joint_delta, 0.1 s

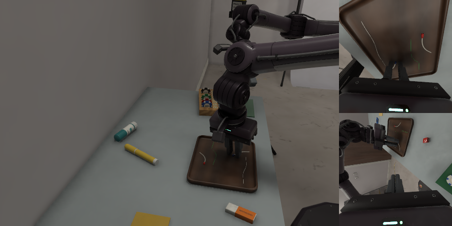R joints 87 25 -74 74 -71 41 -53, 519 58 151, -28 79 -55, 24 -50 -83, 1. L joints 115 38 -131 73 -67 43 11, 558 269 20, -12 -28 -95, 91 -40 0, 15. Torso joints 574. Camera 591 947 462, 19 -87 -44, -98 -22 0

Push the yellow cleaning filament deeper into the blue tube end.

R500500500500500500500504 L509498500499491506497500
